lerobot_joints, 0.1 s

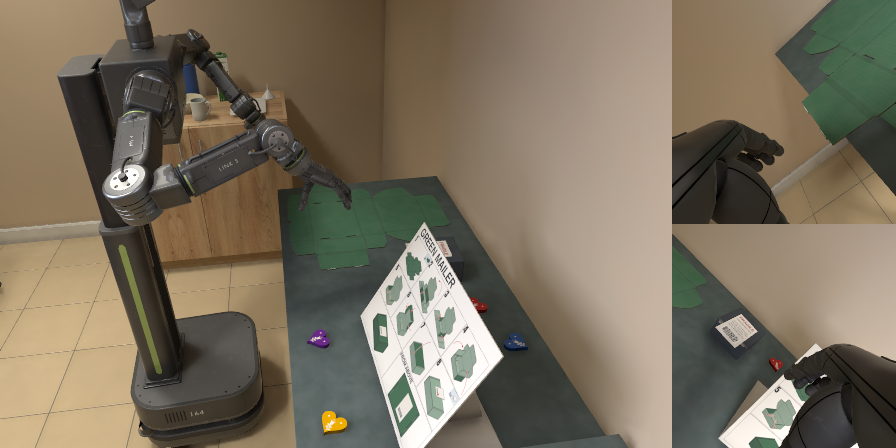R joints -23 70 34 115 68 -70 14, 432 -451 1080, 0 0 -100, 100 0 0, 81, tips 13 -10 103, 18 89 104, 3 90 105, -11 90 102, -24 88 86. L joints 65 80 -111 126 10 -45 87, 381 312 881, 0 0 -100, -100 0 0, 81, tips 13 10 103, 18 -89 104, 3 -90 105, -11 -90 102, -24 -88 86. Torso joints 813. Base. Camera 279 -1454 1662, 15 83 -53, 98 -19 -3
{"right_j1.pos": -23.5, "right_j2.pos": 70.1, "right_j3.pos": 34.1, "right_j4.pos": 115.0, "right_j5.pos": 68.4, "right_j6.pos": -69.7, "right_j7.pos": 13.8, "right_grip.pos": 100, "right_thumb_x.pos": 12.5, "right_thumb_y.pos": -10.4, "right_thumb_z.pos": 103.3, "right_index_x.pos": 17.7, "right_index_y.pos": 89.0, "right_index_z.pos": 104.3, "right_middle_x.pos": 3.3, "right_middle_y.pos": 89.6, "right_middle_z.pos": 105.3, "right_ring_x.pos": -10.5, "right_ring_y.pos": 89.9, "right_ring_z.pos": 102.2, "right_little_x.pos": -23.7, "right_little_y.pos": 87.9, "right_little_z.pos": 85.8, "left_j1.pos": 64.6, "left_j2.pos": 80.0, "left_j3.pos": -111.0, "left_j4.pos": 125.6, "left_j5.pos": 9.8, "left_j6.pos": -45.0, "left_j7.pos": 86.8, "left_grip.pos": 100, "left_thumb_x.pos": 12.7, "left_thumb_y.pos": 10.3, "left_thumb_z.pos": 103.3, "left_index_x.pos": 17.7, "left_index_y.pos": -89.0, "left_index_z.pos": 104.3, "left_middle_x.pos": 3.4, "left_middle_y.pos": -89.5, "left_middle_z.pos": 105.2, "left_ring_x.pos": -10.5, "left_ring_y.pos": -90.1, "left_ring_z.pos": 102.1, "left_little_x.pos": -23.6, "left_little_y.pos": -87.9, "left_little_z.pos": 85.7, "t1.pos": 813.0, "forward.pos": 0.0, "left.pos": 0.0, "turn_left.pos": 0.0}

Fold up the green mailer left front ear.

{"right_j1.pos": -23.4, "right_j2.pos": 70.3, "right_j3.pos": 33.8, "right_j4.pos": 114.6, "right_j5.pos": 68.5, "right_j6.pos": -69.4, "right_j7.pos": 13.6, "right_grip.pos": 100, "right_thumb_x.pos": 12.5, "right_thumb_y.pos": -10.3, "right_thumb_z.pos": 103.3, "right_index_x.pos": 17.8, "right_index_y.pos": 89.0, "right_index_z.pos": 104.3, "right_middle_x.pos": 3.3, "right_middle_y.pos": 89.6, "right_middle_z.pos": 105.3, "right_ring_x.pos": -10.6, "right_ring_y.pos": 89.9, "right_ring_z.pos": 102.2, "right_little_x.pos": -23.7, "right_little_y.pos": 87.8, "right_little_z.pos": 85.8, "left_j1.pos": 64.7, "left_j2.pos": 79.8, "left_j3.pos": -111.0, "left_j4.pos": 125.7, "left_j5.pos": 10.0, "left_j6.pos": -45.2, "left_j7.pos": 86.6, "left_grip.pos": 100, "left_thumb_x.pos": 12.7, "left_thumb_y.pos": 10.3, "left_thumb_z.pos": 103.3, "left_index_x.pos": 17.7, "left_index_y.pos": -89.0, "left_index_z.pos": 104.3, "left_middle_x.pos": 3.4, "left_middle_y.pos": -89.5, "left_middle_z.pos": 105.3, "left_ring_x.pos": -10.5, "left_ring_y.pos": -90.1, "left_ring_z.pos": 102.1, "left_little_x.pos": -23.6, "left_little_y.pos": -87.9, "left_little_z.pos": 85.7, "t1.pos": 812.9, "forward.pos": -16.3, "left.pos": 27.6, "turn_left.pos": -3.6}
